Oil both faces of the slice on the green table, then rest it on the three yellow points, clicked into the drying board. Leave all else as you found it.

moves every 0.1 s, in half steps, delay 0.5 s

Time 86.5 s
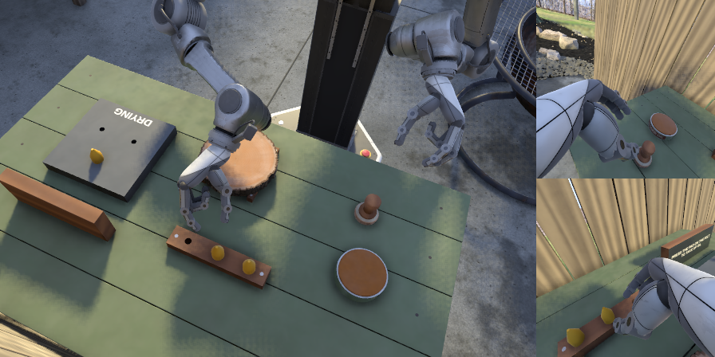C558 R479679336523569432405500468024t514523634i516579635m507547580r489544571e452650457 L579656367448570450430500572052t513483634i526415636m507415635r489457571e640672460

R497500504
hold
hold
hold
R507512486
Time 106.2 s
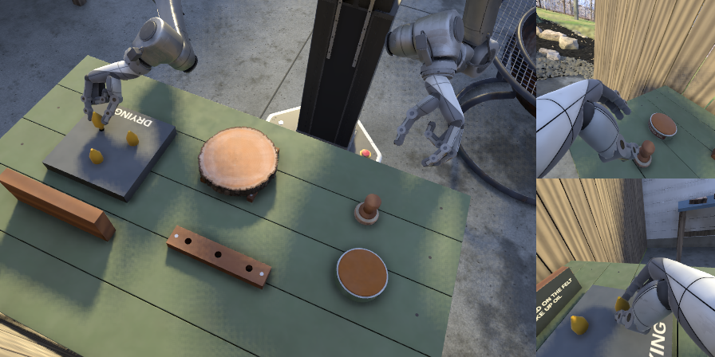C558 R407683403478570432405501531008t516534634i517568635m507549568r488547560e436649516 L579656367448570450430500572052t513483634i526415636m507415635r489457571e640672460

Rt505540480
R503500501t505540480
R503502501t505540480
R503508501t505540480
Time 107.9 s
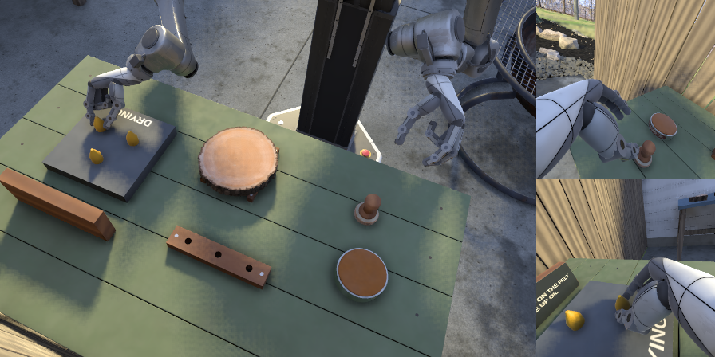C558 R407687403478569431405501531007t516536633i517570635m507549568r488547560e438651516 L580656367448570450430500572052t513483634i526415636m507415635r489457571e640671460

Rt505538481
Rt505538481
R501522502t502521493i503475492
R501510502t500499500i500499500e495496498
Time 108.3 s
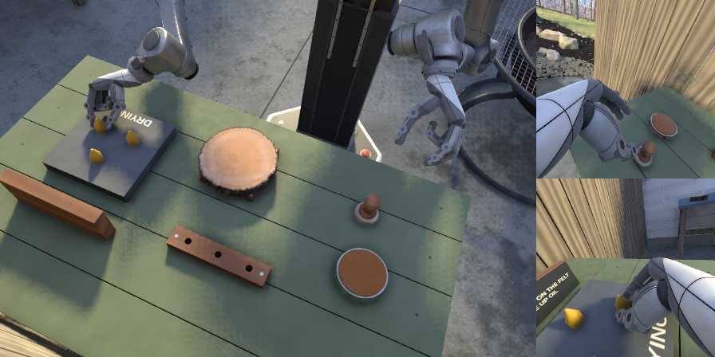C558 R407688403478569431405500531007t516536633i518570635m507549568r488547560e439651516 L580656367448570450430500572052t513483634i526415636m507415635r489457571e640671460

R503504501i500501500
hold
R503496501t500500499i500500499
Ri500500499
R501494502t499495500i500504500m500500501
Rt498489501i499508500m500499506r500498505
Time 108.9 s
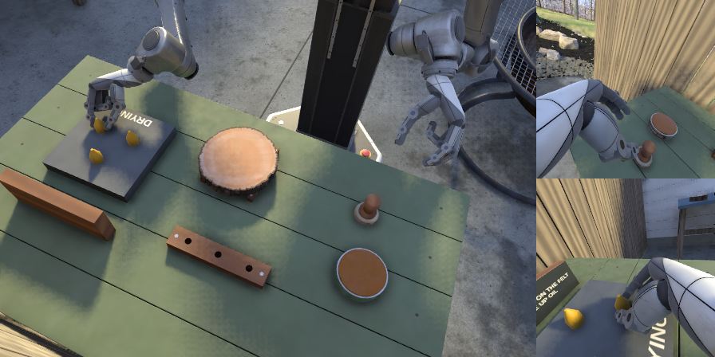C558 R407688403479570432405501531010t516534633i518572636m507549568r488547560e438651516 L579656367448570450430500572052t513483634i526415636m507415635r489457571e640672460

R503484505m500498508r501497507
R506462513t499494501i499503500m500499508r501497507
R517440517i499499500m499500506r500499506e487486510
R531426514i500498500e486486504
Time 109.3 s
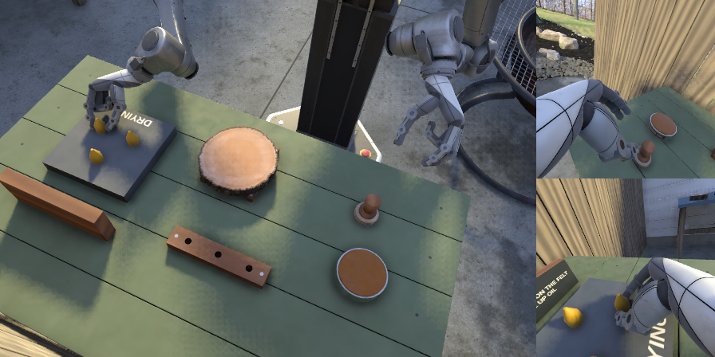C558 R407688403479570432405502531011t516533632i518573635m507549568r488547560e438651516 L579656367448570450430500572052t513483634i526415636m507415635r489457571e640672460

R548424504i500498500r500500503e494496487
R566430489m500500501e504510467
R568442481e509518454
R560452483e510516456
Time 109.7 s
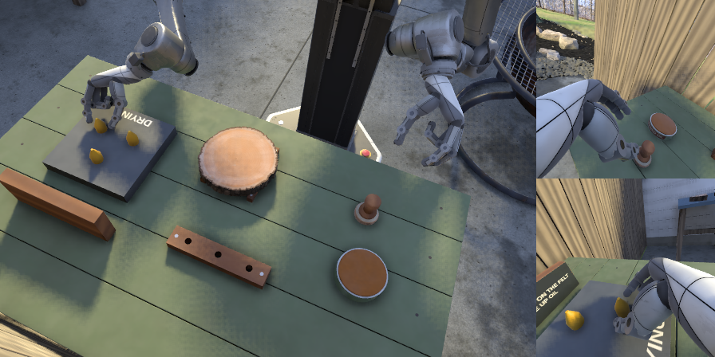C558 R407685404479570432405502531024t514523633i517581635m507547576r489544567e437650517 L579656367448570450430500572052t513483634i526415636m507415635r489457571e640672460

R541468489
R520486495
hold
hold
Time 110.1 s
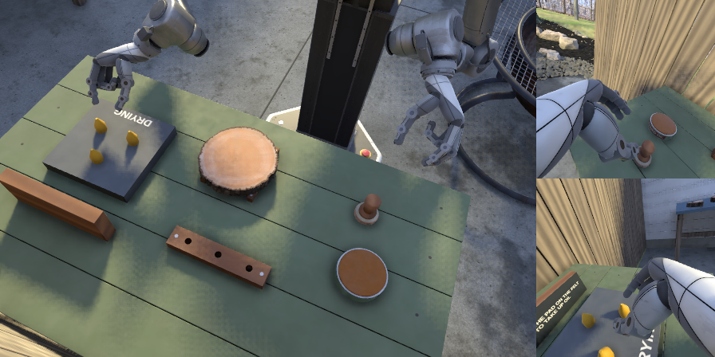C558 R417670405479570432405502531024t514522634i517579635m506547579r489544571e436649515 L579656367448570450430500572052t513483634i526415636m507415635r489457571e640671460

R501498502
hold
hold
Rt499497501i500505501m500500505r500500501
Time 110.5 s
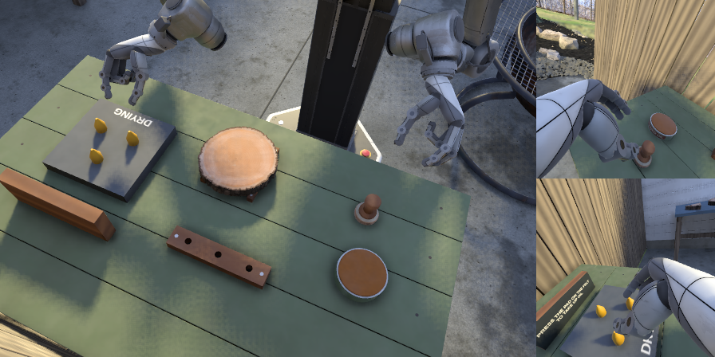C558 R426663402479570432405501531024t514522634i517579635m507547580r489544571e438652508 L579656367448570450430500572052t513483634i526415636m507415635r489457571e640671460

Rt498487502i501515502m499505524r500498514
Rt496476501i504522502m498530547r499509540
Rt496473498i506524499m499556546r497549556
Rt497481497i507517497m501552527r499567542
Rm502535507r501549516
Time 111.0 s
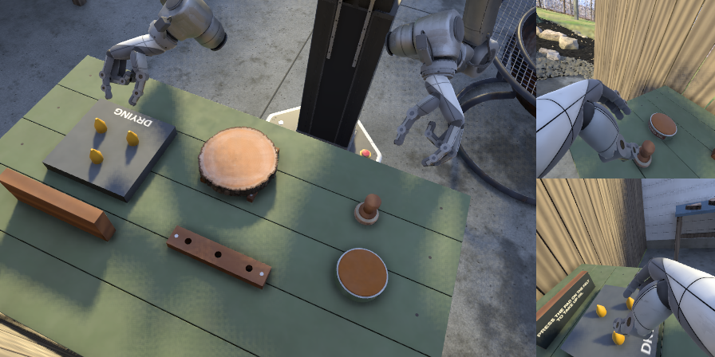C558 R425663402479570432405502531024t514522634i517579635m507547580r489544571e438652509 L579656367448570450430500572052t513483634i526415636m507415635r489457571e640671460

Ri502504499m501516500r502522499
Rr501511498
R505498502499498503500t501504501i500496501m500499500r500503499 L498500501t500498500i500502500m500502500
R523496507501490511500t500510502i500493501 L477504502500508500500t500496500
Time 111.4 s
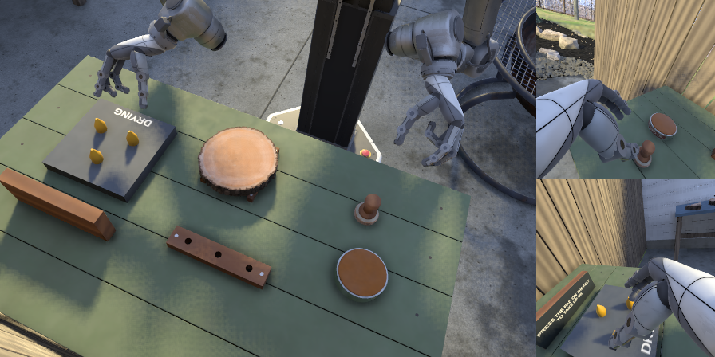C558 R425663402479570432405502531085t510496634i522606637m505588633r487572627e438652509 L579656367448570450430500572052t513483634i526415636m507415635r489457571e640671460

R544494513501482522500t500503500i500499500m500499500r500499500 L452508505499516503500t501491499i500504499m500504499r500499498e494504483
R561494518501476530500t500503500i500499500m500497500r500497500 L426512506499524503500t500498500i500503500m500502500r500499500e491504476
R572494522501470535500t501503500i500496500m500494500r500494500 L408516506499530503500t500498500i500505500m500504500r500500501e481506469
R577494524502466537500t501507500i500492500m500491500r500491500 L397518506499532503500t500498500m500504500e477506464
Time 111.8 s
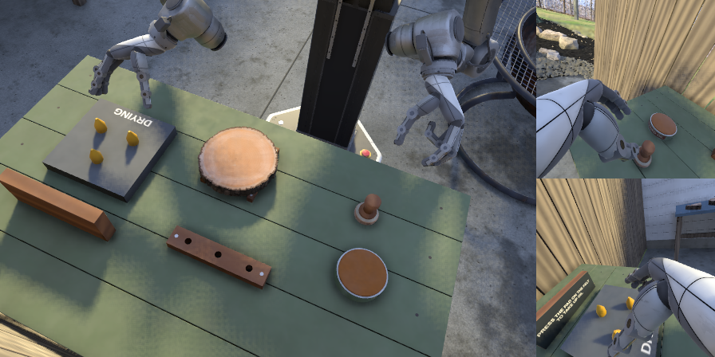C558 R425663402479570432405501530104t509490633i525612635m506612635r489611631e438652509 L579656367448570450430500572052t513483634i526415636m507415635r489457571e640671460

R577494524500466538500t502510500i500491500m500490500r500490500 L394518505499534503500t501496500i500505500m500504500e475506461
R579496523500464538500t502509500i500490500m500489500r500489500 L392518506500534504500i500505500m500504500e473504457
R576500522502464537500t502509500i500490500m500489500r500489500 L392518506500534504500t500497500i500505500m500504500e474502455
R575502523502466537500t502510500i500490500m500489500r500495500 L392518506498534505500t501497500i500505500m500504500e471500452
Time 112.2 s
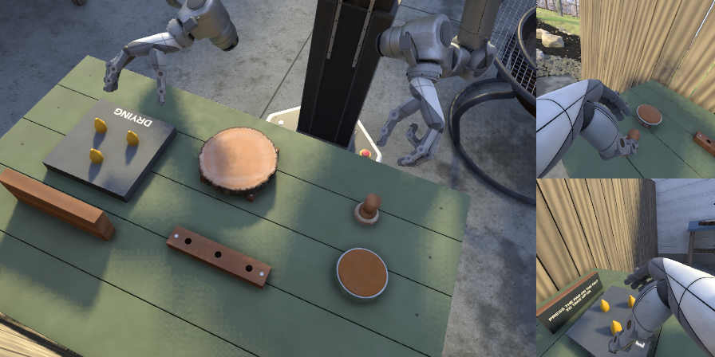C558 R435662405477567430403484517095t510496634i525608636m506608635r489607631e437651512 L566658368442569457440500580042t514477634i526419635m507419635r489456571e638672457

R574506521500466538500t501509500i500491500m500495500r500495500 L392518506498534505500t501495500i500505500m500504500e469500448
R574512521500464538500t500503500i500496500m500495500r500495500 L392518506500534504500i500505500m500504500e466498445
R569516521503464539500t500502500i500496500m500495500r500495500 L394518505499534503500t501496500i500505500m500505500e462494443
R567520520503464539500t500503500i500496500m500495500r500495500 L394518505499534503500t500497500i500505500e458492443
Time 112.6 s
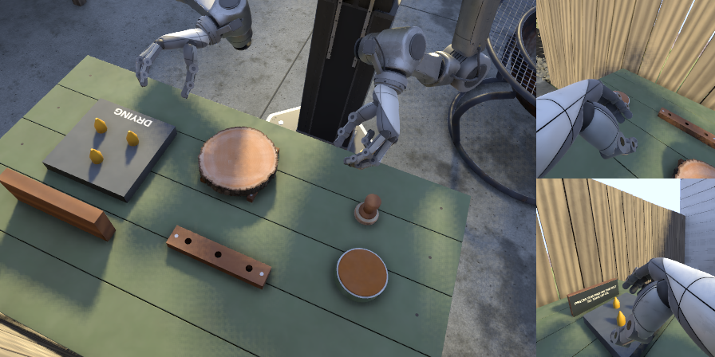C558 R453661410477561424411455490068t512509634i525593636m506593635r489592631e435648519 L540663370431568474464499593032t515474634i526427635m507425635r489457572e631673446

R566522518500464538500 L396522504500532504500t501497500i500505500m500504500e455492446
R564526519500464538500t501509499i500494499m500497499 L403538505500524504500t501497500i500504500m500504500e453496465
R564530519502466537500t500501500i500500499m500499500 L415554507499516503500t501496500m500504500e460494470
R564530519503466539500i500501500 L435556506m500504500e471492472
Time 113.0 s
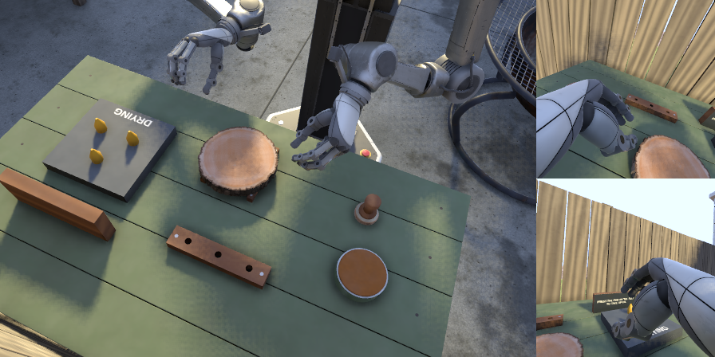C558 R467662413479556420429435473053t513516634i525585636m506586636r489587631e434646521 L520667371426566489484499599023t515469634i526432635m507430635r489457572e625673438

R561528518502466537500m500501500 L456552505t501496500e483492473
R553526515502470532500t500499500 L479540503t500499500i500501500m500501500e494494478
R543520511503476525500 L494526501t500494498i499504499m500502499r500500498e502494486
R525512506502484514500 L500512500t500499500i500499500m500501500r500500499e503496492
